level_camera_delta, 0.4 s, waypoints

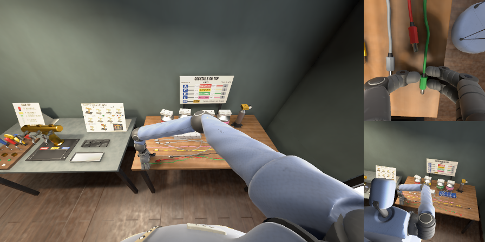R -284 969 480, 0 100 0, 0 0 -100, 11, tips 0 -20 158, 15 11 159, -15 16 159. Base. Camera 970, 0 70 72, 100 0 0

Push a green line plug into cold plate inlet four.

R501502500500500500499t500499500i500493501m500501500 B500500500
